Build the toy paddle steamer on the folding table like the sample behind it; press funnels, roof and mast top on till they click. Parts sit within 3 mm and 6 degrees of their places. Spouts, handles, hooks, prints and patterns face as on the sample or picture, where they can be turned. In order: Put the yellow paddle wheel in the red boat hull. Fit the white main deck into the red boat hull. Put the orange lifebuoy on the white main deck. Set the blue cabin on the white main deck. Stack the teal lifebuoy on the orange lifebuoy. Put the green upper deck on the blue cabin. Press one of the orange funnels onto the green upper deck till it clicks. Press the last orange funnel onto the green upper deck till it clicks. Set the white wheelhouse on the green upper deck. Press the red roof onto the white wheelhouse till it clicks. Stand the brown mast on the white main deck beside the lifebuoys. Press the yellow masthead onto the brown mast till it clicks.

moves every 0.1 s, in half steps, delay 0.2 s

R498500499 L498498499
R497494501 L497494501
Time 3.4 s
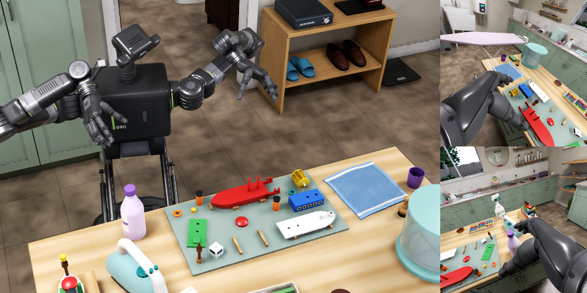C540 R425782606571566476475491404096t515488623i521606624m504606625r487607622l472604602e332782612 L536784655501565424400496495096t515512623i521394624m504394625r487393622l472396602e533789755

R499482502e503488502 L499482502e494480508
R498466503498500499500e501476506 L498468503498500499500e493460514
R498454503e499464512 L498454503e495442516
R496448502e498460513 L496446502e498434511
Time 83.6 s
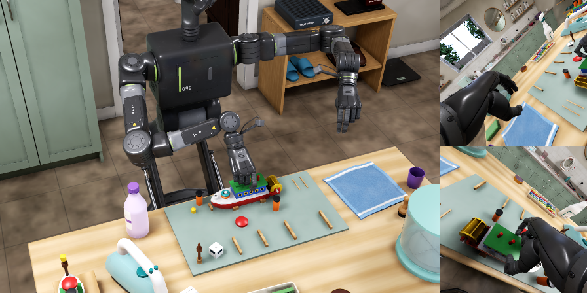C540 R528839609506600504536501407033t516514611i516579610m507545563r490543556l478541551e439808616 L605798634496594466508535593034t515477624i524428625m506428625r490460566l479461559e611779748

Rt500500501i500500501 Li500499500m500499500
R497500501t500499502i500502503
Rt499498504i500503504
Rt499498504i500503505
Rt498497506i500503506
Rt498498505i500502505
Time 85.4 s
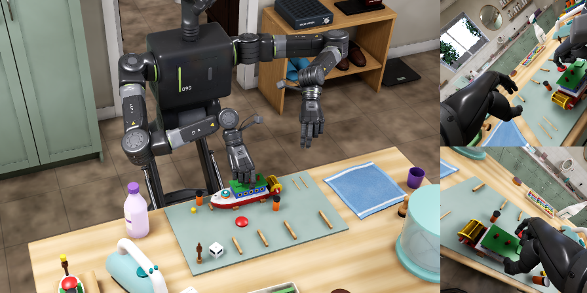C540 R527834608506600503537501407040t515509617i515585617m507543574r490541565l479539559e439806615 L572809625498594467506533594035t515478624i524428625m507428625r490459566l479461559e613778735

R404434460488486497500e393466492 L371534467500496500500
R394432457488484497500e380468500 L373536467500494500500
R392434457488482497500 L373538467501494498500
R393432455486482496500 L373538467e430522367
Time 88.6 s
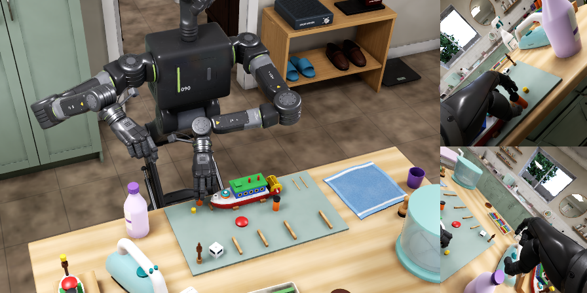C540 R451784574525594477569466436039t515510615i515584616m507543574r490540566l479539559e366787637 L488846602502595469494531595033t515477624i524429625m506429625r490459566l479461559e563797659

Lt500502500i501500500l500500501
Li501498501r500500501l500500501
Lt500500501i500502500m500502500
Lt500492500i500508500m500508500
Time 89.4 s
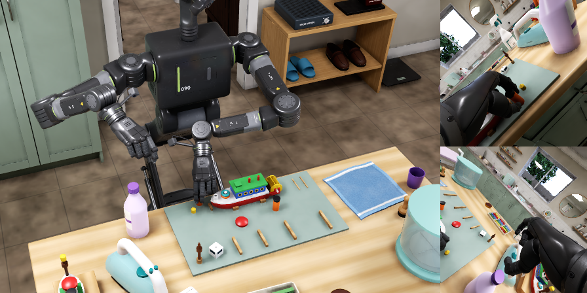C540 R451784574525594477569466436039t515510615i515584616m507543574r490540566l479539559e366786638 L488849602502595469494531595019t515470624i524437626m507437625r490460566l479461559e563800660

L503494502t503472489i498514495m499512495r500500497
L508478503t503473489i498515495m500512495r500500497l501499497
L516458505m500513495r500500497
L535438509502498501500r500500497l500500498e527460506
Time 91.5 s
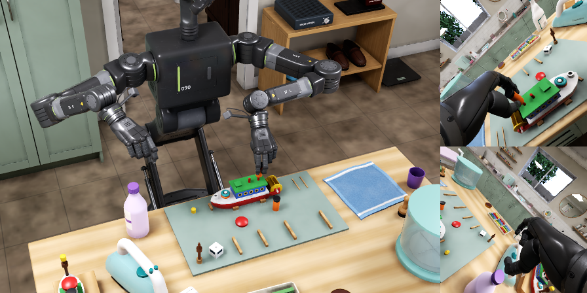C540 R451784574525594477569466436039t515510615i515584616m507543574r490540566l479539559e366786638 L538826613504598480481520596014t515467623i524438625m506438624r490458556l478458551e599784688

L501506506495500504500
L499510504
L501512503
L501512503
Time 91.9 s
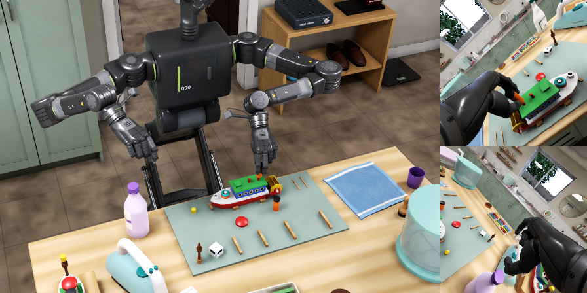C540 R451784574525594477569466436039t515510615i515584616m507543574r490540566l479539559e366786638 L538827613502597477480523595014t515467623i524438625m506438624r490458556l478458551e600785689

hold
hold
hold
L501508503t503472488i497516494m500513495r500499500
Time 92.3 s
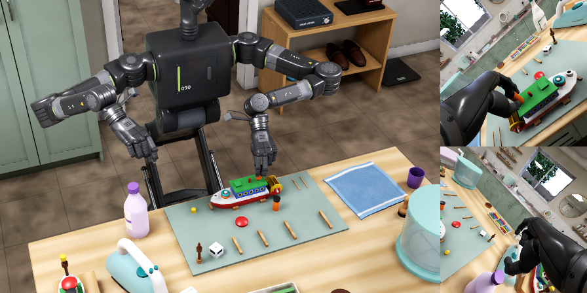C540 R451784574525594477569466436039t515510615i515584616m507543574r490540566l479539559e366786638 L538829613502597477480523595014t515467623i524438625m506438624r490458556l478458551e600787690

L501516503t503470486i497517493m500514494
L501520503
L502518501
L501524503
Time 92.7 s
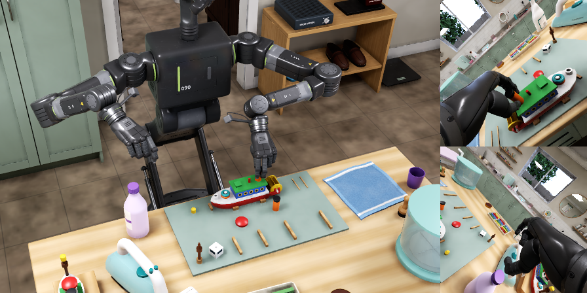C540 R451784574525594477569466436039t515510615i515584616m507543574r490540566l479539559e366786638 L538831613502597477480523595014t515467624i524438625m507438624r490457556l478458551e600788690

L501528503
Lt504470486i497516494
hold
L502514501e501498498
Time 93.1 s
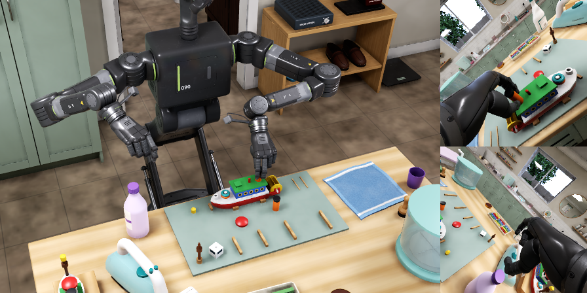C540 R451783575525594477569466436039t515510615i515584616m507543574r490540566l479539559e366786638 L538832613502597475480524595013t515466623i524438625m507438624r490457556l478458551e600789690

L502504501e501492498
L502498501e501492498
L502494501
hold
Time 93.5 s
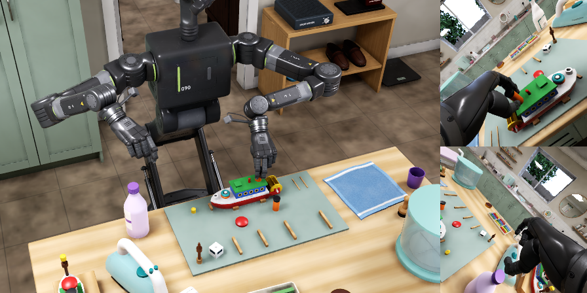C540 R451784574525594477569466436039t515510615i515584616m507543574r490540566l479539559e366787638 L538832613502597477480523595013t515466623i525438625m507437624r490457556l478458551e600788690

hold
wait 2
L501498503
Lt503477491i497512496m499511495
Lt501492498i499504499m499504499
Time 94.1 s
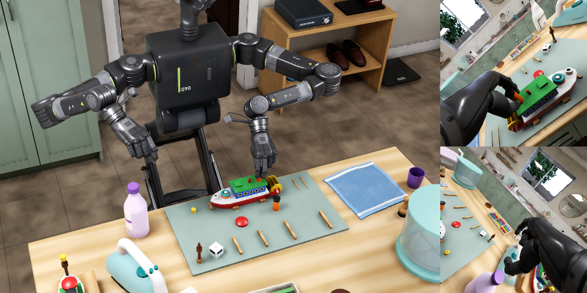C540 R451784574525594477569466436039t515510615i515584616m507543574r490540566l479539559e366787638 L538832613502597477480523595013t515466623i525438625m507437624r490457556l478458551e600787689

Lt500501500i500499500m500499500
Lt500501500i500499500
Lt500501500i500498500m501498500
Lt500501500i500498500m500498500
Lt500506500i500494500m500494500r500501501l500501501
Lt500509500i499492500m500491500r500502504
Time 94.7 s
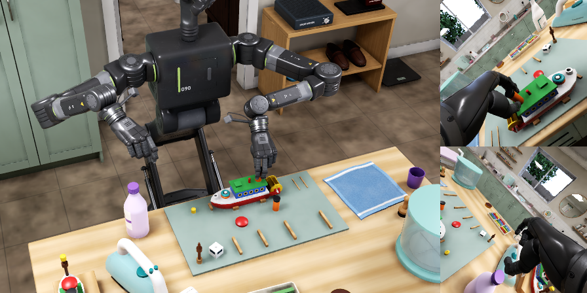C540 R451784574525594477569466436039t515510615i515584616m507543574r490540566l479539559e366787638 L538831613502597477480523595018t515469624i525436625m507436625r490457556l478458551e600787690

Li499495500m500494500l501502505
Lm499498500r500501507l500501503
Lm499501500r500501505l501502506
Lt500500501r500501504
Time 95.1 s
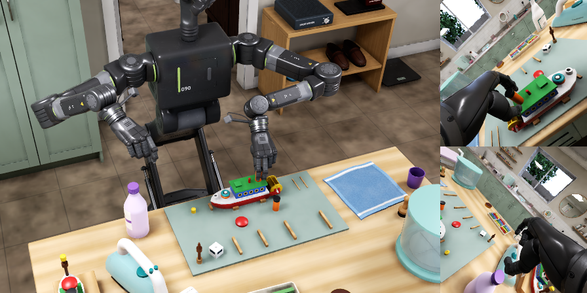C540 R451784574525594477569466436039t515510615i515584616m507543574r490540566l479539559e366787638 L538831613502597477480523595034t515477624i524428625m507427625r490459560l478460554e600787690

Lt500500501r500500502l501501504
Lr500500502
hold
L502496501
L501492503
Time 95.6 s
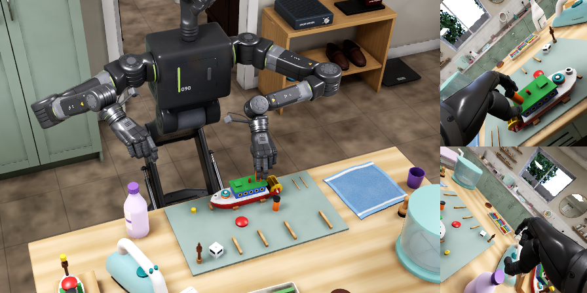C540 R451784574525594477569466436039t515510615i515584616m507543574r490540566l479539559e366787638 L538832613502597477480523595034t515478625i524428625m506428625r490460566l479461559e600787690

L501474503
L501454503
L503436499498504499500
L507432497498508499500t500501500
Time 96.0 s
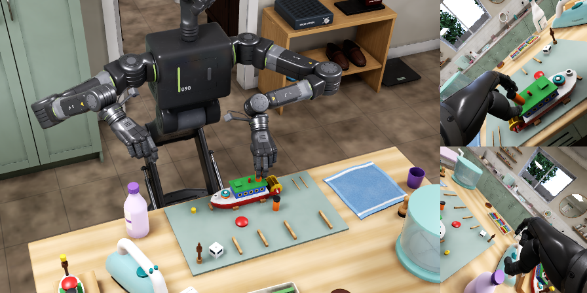C540 R451784574525594477569466436039t515510615i515584616m507543574r490540566l479539559e366787638 L538828613502597477480523595034t515478625i524429625m506428625r490460566l479461559e600786689

L515444488498518499500e513468523
L522466481498528499500
L527484477496536499500
L528496475496538499500
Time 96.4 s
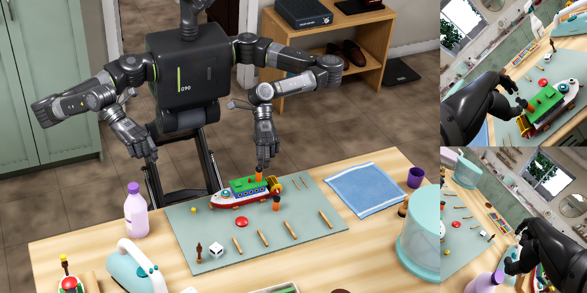C540 R451784574525594477569466436039t515510615i515584616m507543574r490540566l479539559e366786638 L539817611501597476489524597035t515478625i524429625m506428625r490460566l479461559e601780691

L529510474494540501500
L529526474494540501500
L529544474496540499500
L529552474496540499500
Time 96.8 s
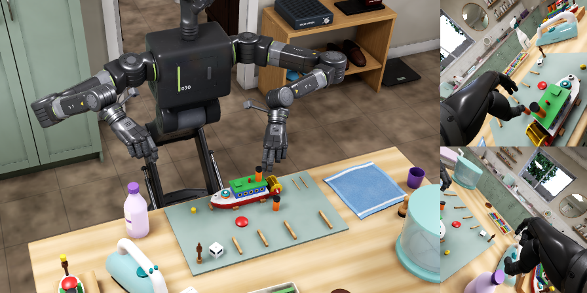C540 R451784574525594477569466436039t515510615i515584616m507543574r490540566l479539559e366786638 L544817605494597475516526595035t515478625i524429625m506428625r490460566l479461559e605780698

L529558474494540501500
L529556474494538501500
L524550478496532499500
L517536482496526499500
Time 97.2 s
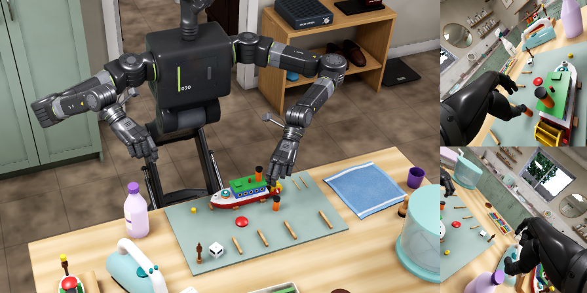C540 R451784574525594477569466436039t515510615i515584616m507543574r490540566l479539559e366786638 L550828600486596475542529586035t515478625i524429625m506428625r490460566l479461559e606785700

L508518491497516501500
hold
hold
hold
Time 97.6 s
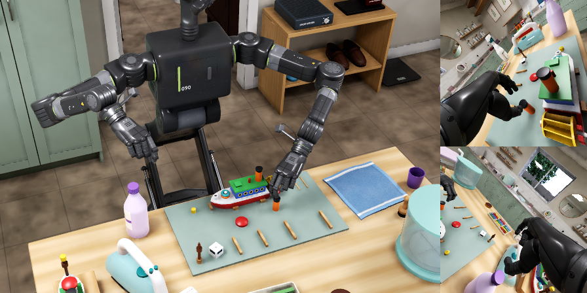C540 R451784574525594477569466436039t515510615i515584616m507543574r490540566l479539559e366786638 L553835596482595475554530578035t515478625i524429625m506428625r490460566l479461559e604791698

hold
L499512504498492499500
L498526506498486499500e503492502
L498544506e502502501
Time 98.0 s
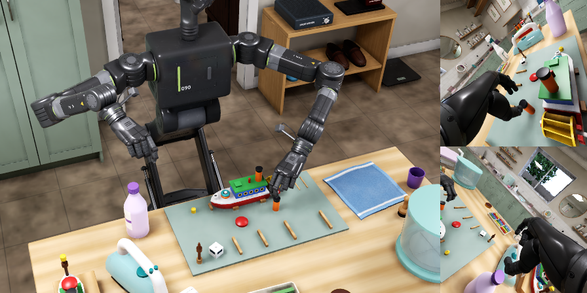C540 R451784574525594477569466436039t515510615i515584616m507543574r490540566l479539559e366786638 L553835596482595475555530578035t515478625i524429625m506428625r490460566l479461559e604791698

L498556503t500497500i500502500m500502501
L499556502500498500500t500495499m500501500
L501538503t501489498i499505499m500504499r500500498l500499498
L501518503t500499500i500501500m500501500r499500500l500500501
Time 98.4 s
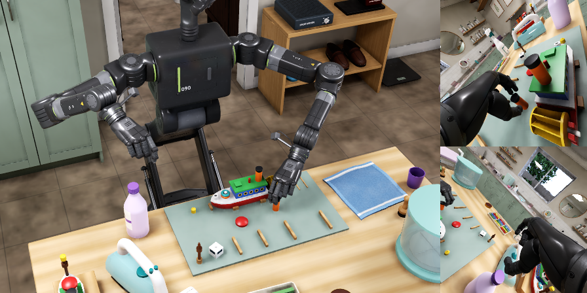C540 R451784574525594477569466436039t515510615i515584616m507543574r490540566l479539559e366787638 L552845597484595474550531581033t515477625i524429625m506429625r490460566l479461559e604793698

Ll500500501
Lr500500501
Lt500499500i500502500m500502500
Lt500492500i500508500m500508500
Lt500494500i500507500m500507500
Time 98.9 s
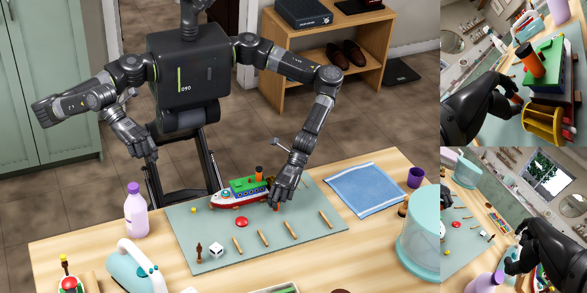C540 R451784574525594477569466436039t515510615i515584616m507543574r490540566l479539559e366787638 L552849597484595474549531582029t515474624i524431625m506431625r490460566l479461560e604795698

Lt501492498i499503499m500504499r500500499l500500499
Lt502482494i499507497m500508496r500500497l500500497
Lt503471488i498512495m499512493l501500497
L501494503i498513496m499513494r500500497
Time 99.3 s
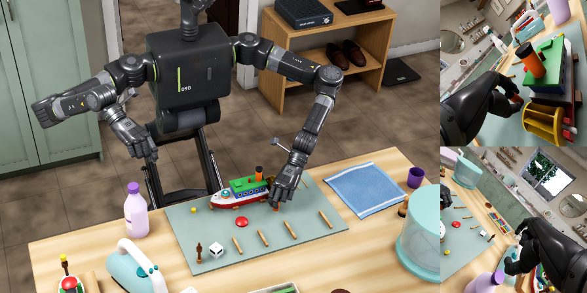C540 R451784574525594477569466436039t515510615i515584616m507543574r490540566l479539559e366787638 L552849597484595474549531582018t515470624i524437625m506436626r490460566l479461560e604795698

L498476503t502473489r500500497l501499497
L494452506500496500500i498513496m500513495
L484426513501488498500r500500497
L473408518504482498500r500500497l500500498
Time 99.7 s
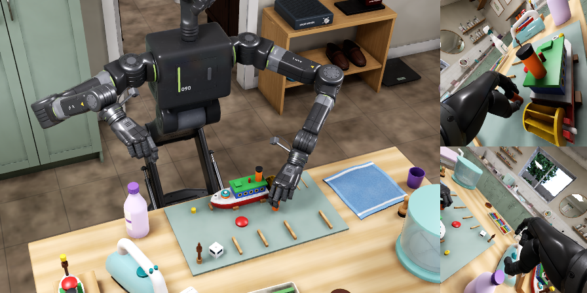C540 R451784574525594477569466436039t515510615i515584616m507543574r490540566l479539559e366787638 L552848597484595474549531582014t516466623i523438625m505437624r490460562l479461556e604794698

L463400523504476498500
L456400526506470499500r500499497l500500498e497450491
L453408527506468499500
L448422528508466498500
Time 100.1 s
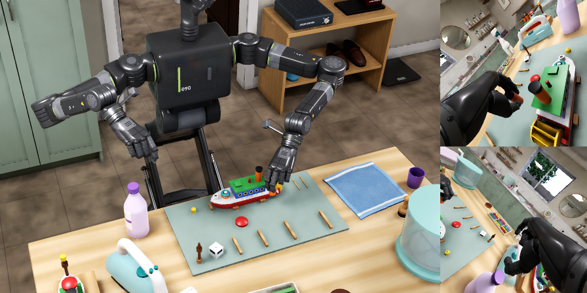C540 R451784574525594477569466436039t515510615i515584616m507543574r490540566l479539559e366787638 L547831600489596474540528587013t516466624i524439625m505437624r490460559l479460553e605785699

L446448531508464498500r499499499l500499499
L447470532507462500500
L455496528507468500500
L464518522504474501500r500498499l500499499
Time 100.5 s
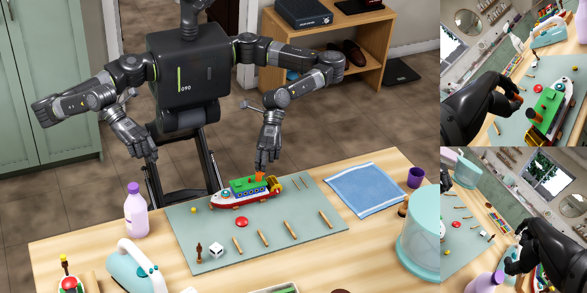C540 R451784574525594477569466436039t515510615i515584616m507543574r490540566l479539559e366786638 L537815605497597477518524596013t516466624i524439625m505437624r490459557l479460552e602777694

L478540514503484499500
L492550509e493518488
L501548506
L502536504502500501500
